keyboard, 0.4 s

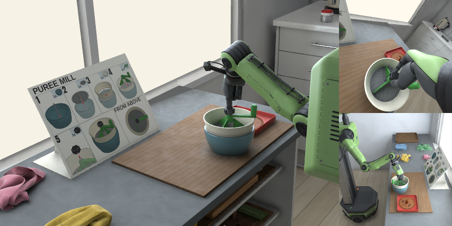R 159 616 1439, -7 100 -6, 16 7 98, 13, tips 11 27 124, 15 65 125, 7 44 67, -10 40 58. Base. Camera 764, -2 40 92, 100 5 0

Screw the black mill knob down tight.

> d1 f1 s1 i6 e20 j16 x13 thumb 1 0 -1 middle 0 1 -2 ring 0 1 -1
